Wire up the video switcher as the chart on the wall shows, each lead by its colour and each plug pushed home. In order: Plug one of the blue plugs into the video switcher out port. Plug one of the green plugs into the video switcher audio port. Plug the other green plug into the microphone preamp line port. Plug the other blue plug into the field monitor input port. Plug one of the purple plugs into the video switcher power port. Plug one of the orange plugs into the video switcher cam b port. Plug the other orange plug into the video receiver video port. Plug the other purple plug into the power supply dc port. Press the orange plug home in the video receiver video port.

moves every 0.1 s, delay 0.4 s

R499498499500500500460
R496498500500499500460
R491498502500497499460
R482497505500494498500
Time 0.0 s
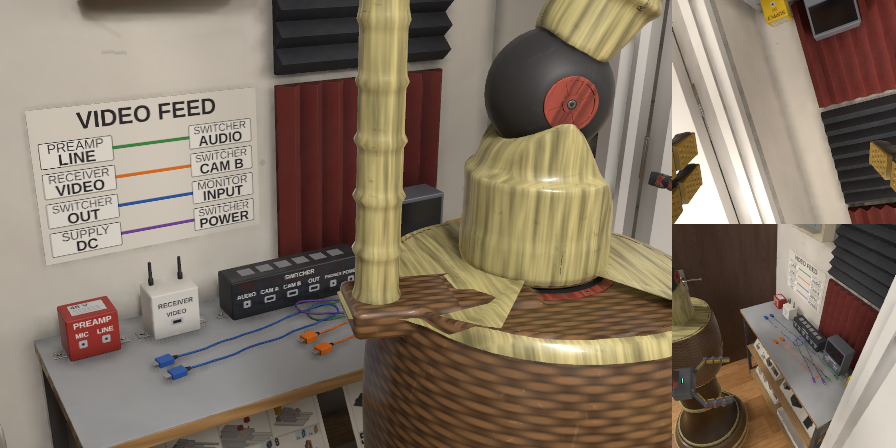C521 R632592529471513595406476475132e635480460

R473496509500490497500
R468494514501484493460
R468493519503479488460
R468493522505475485460
R468493521507474484460
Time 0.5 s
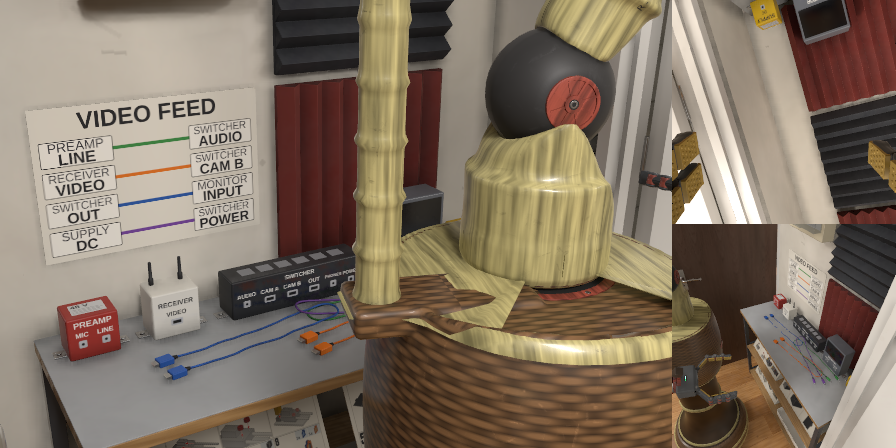C521 R627591531465514593408478469128e635480462

R468493519508473484460
R466493517510473484460
R464493514511472485460
R463493511512472486466
R462493509513472486500
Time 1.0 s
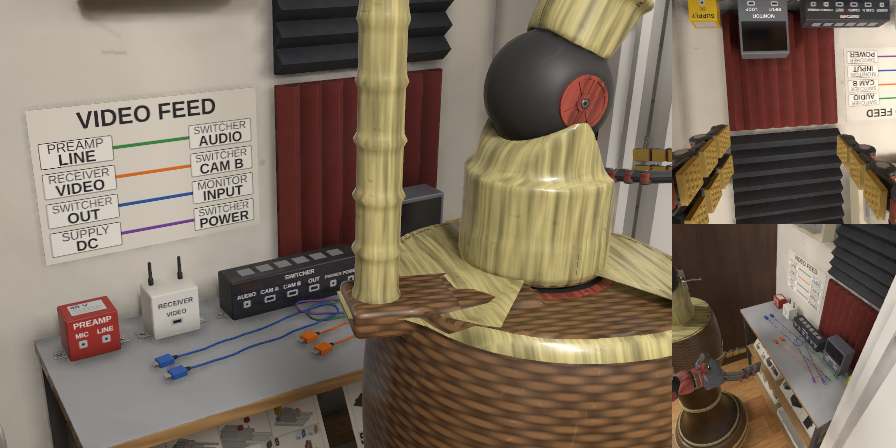C521 R610589542434520573426503433084e628476478

R461494507514471487500
R460494505515471488500
R459494502516470489500
R459493499517470491500
R458494497518469492500
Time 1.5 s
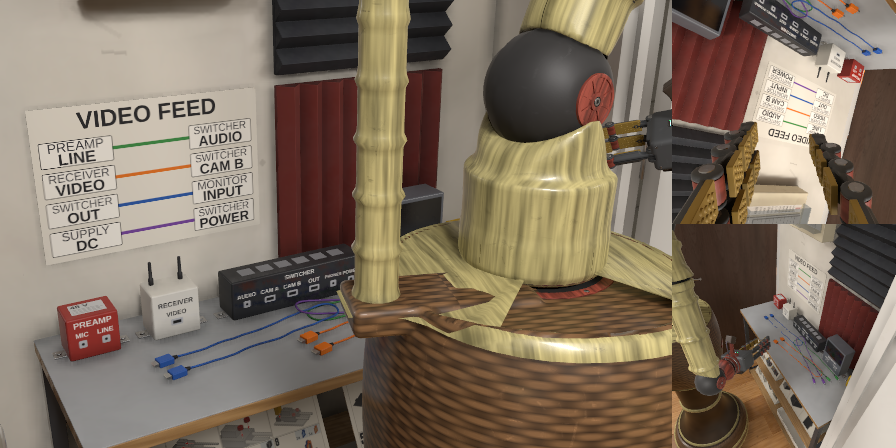C521 R591586550412531536475534410039e616472495

R458494495518468493500
R457494493518468494500
R456494490519468495500
R456494487520467496500
R457494485520466498500
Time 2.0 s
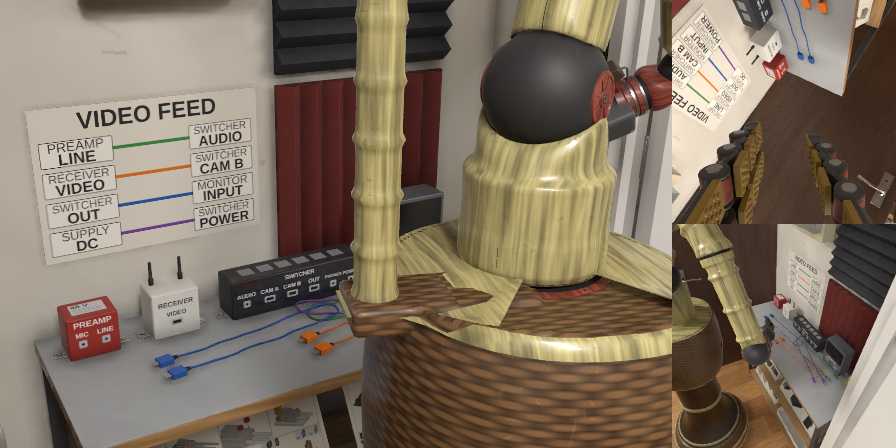C521 R568584552410544496533560427037e599467507

R457494483519465499500
R457495484519465500500
R456494486520464502500
R455495498520465503500
R453496515521466503500
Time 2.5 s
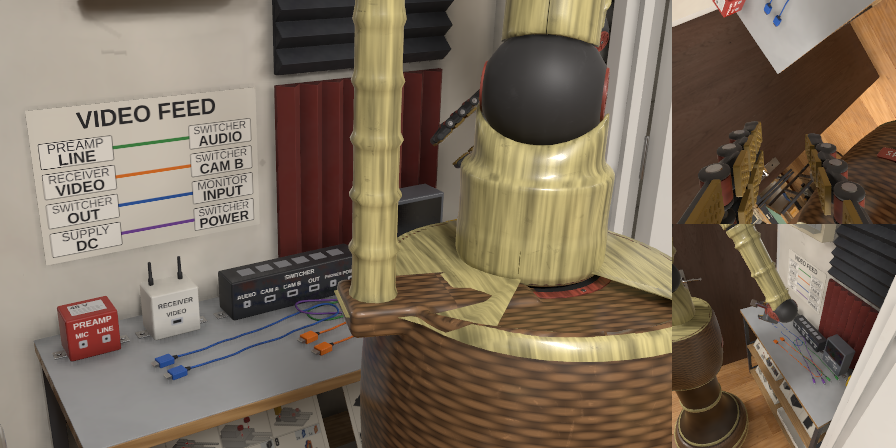C521 R544581547429559462568572486037e576459510

R450497525520468504500
R447497525519469505500
R444496521519471506500
R442495517518472506500
R440495512517473506500
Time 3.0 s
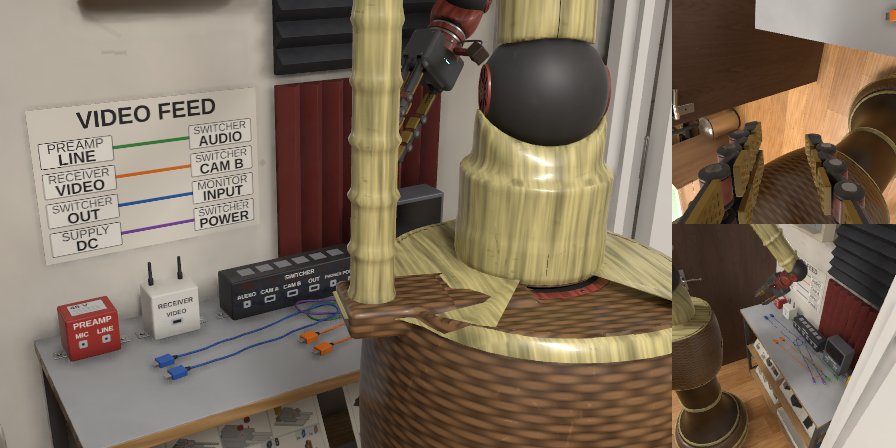C521 R519580548459576450552565555037e554454507

R439495510516474506500
R438495507515475506500
R438495504515476506500
R438495500514476507500
R437494496513477507500
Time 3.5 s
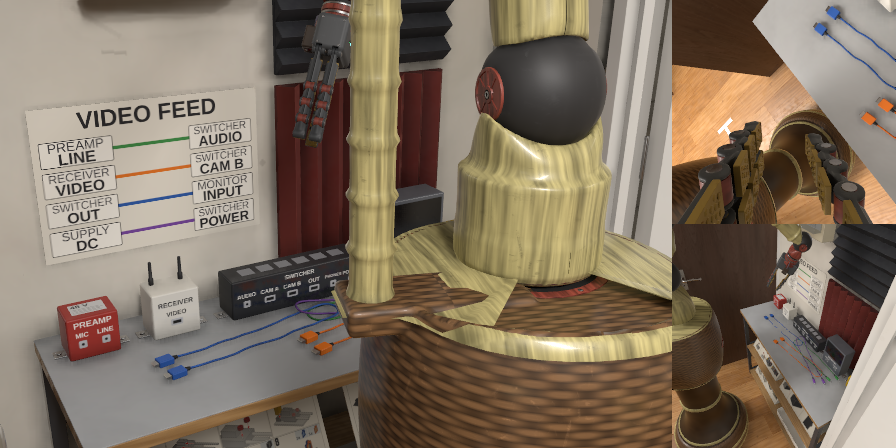C521 R487578558478589459506543590037e535455507

R439495493513479506500
R441494491512480506500
R449494490510483506500
R461496491508488505500
R476497495505492504500
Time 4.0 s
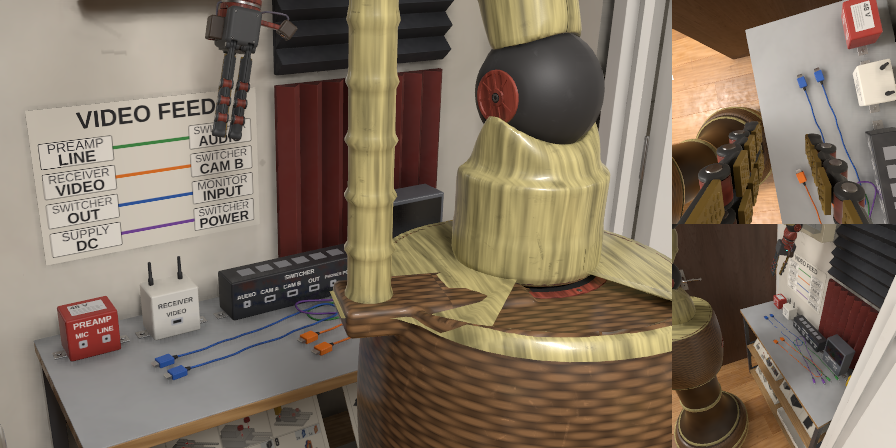C521 R452576559485596475460517590037e519457503

R490497497503496503500
R498497499
R501498499
hold
hold
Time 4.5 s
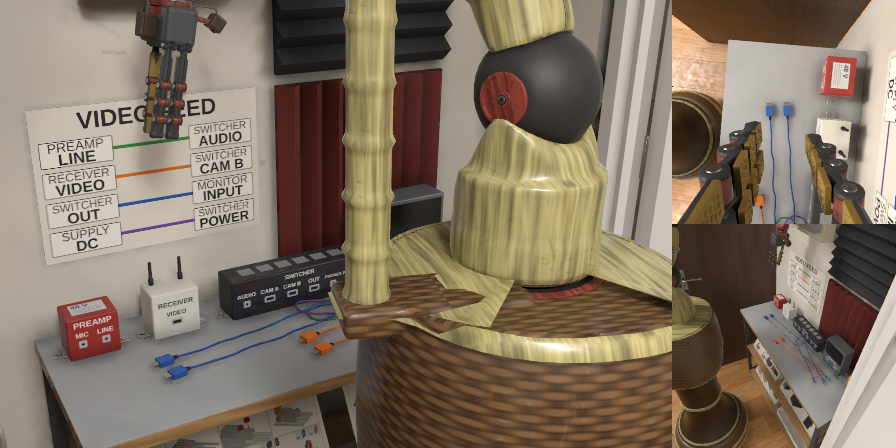C521 R430575555484598485437501578037e508459499

hold
hold
hold
R504496499
hold
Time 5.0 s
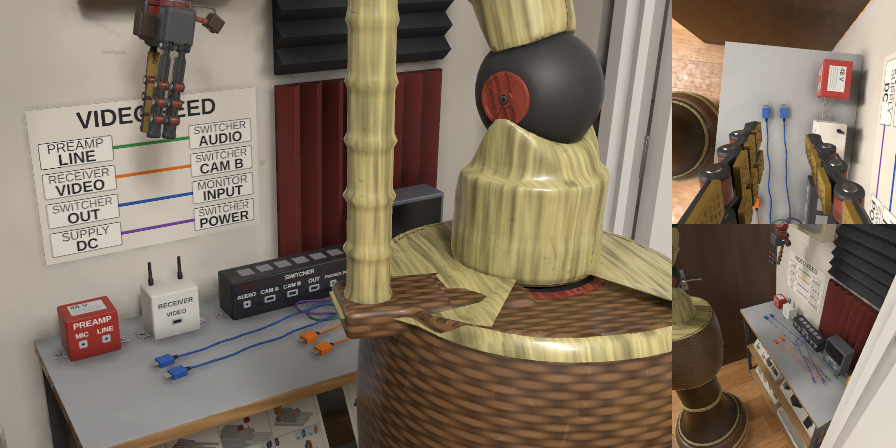C521 R429574555483597486438500578037e508459498

hold
hold
hold
R502499499
R502502499e496507504
R502505499e496511504
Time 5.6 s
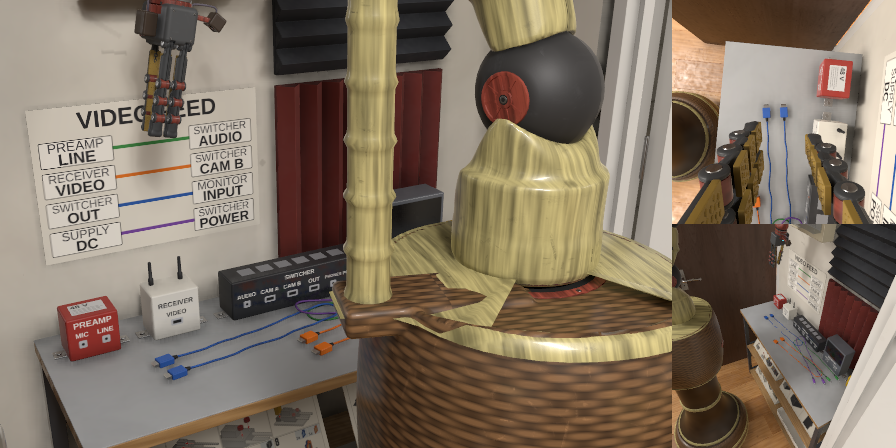C521 R430574555483597486438500578037e508459498

R502509498e496516504
R501513499e496519504
R501517499e495522504
R501519499e495523505
R502521499e495523505
R502517499e496522504
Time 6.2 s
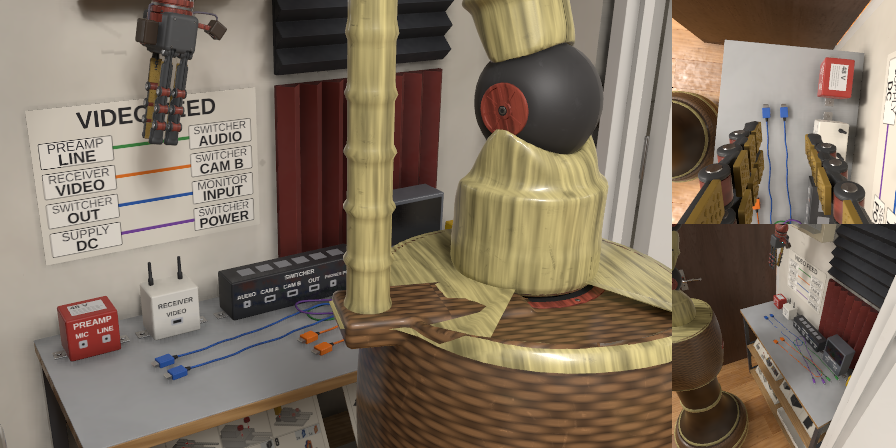C521 R430578555483597486438500578037e508462498

R502517499e496522504
R502515499e496521504
R501515499e496521504
R501514499e496521503
R501515499e496521503
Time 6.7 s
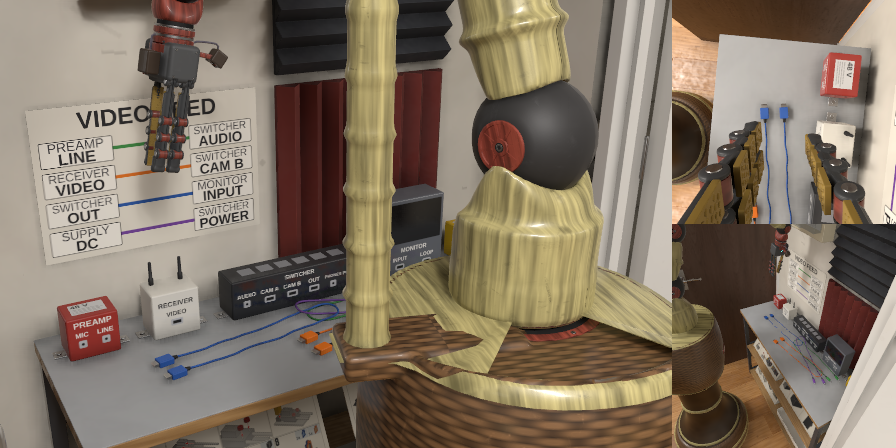C521 R430589555483597486438500578037e508472499

R502515499e496521504
R502516499e496521504
R502515499e496521504
R501513499e496520503
R501514499e496520504
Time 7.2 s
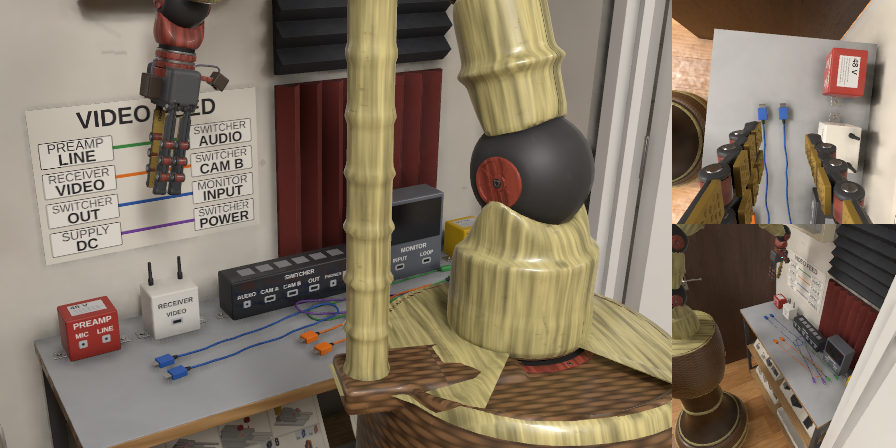C521 R430598555483597486438500578037e508481499

R501515499e496520504
R501515499e496520504
R501513499e496520503
R502513499e497520503
R502513499e497520503
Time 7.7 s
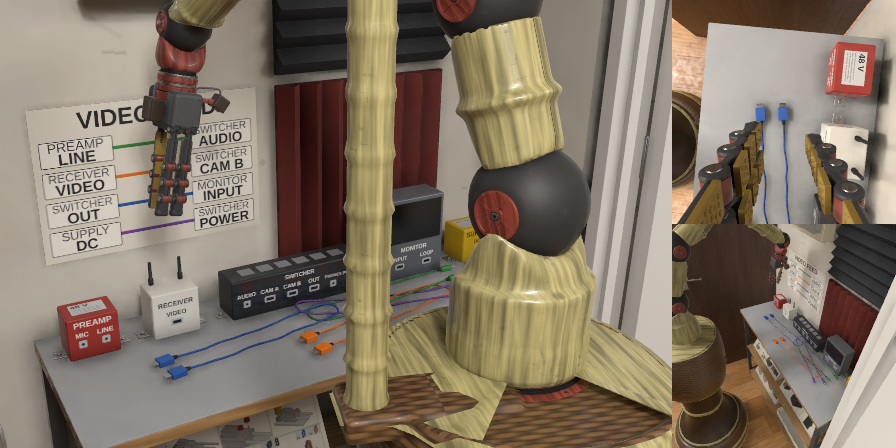C521 R430607555483597486438500578037e508490499

R502516499e496521504
R501516499e496521504
R501515499e496520504
R501513500e496519504
R501511499e497518503
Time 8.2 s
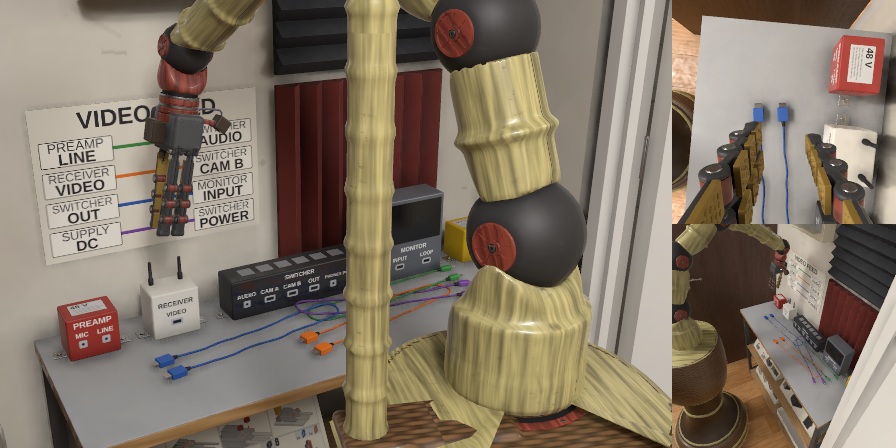C521 R430616555483597486438500578037e508499499

R502514499e496519503
R502513499e496519503
R501513499e496519503
R501512499e496519503
R501515499e496520504
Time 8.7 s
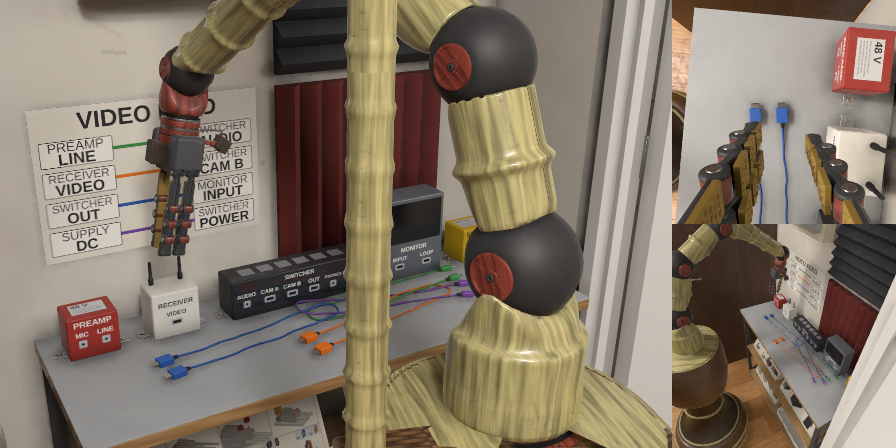C521 R430624555483597486438500578037e508507499

R501514499e497520503
R501515499e496520503
R502513499e496519503
R502514500e496519504
R501513500e496519504
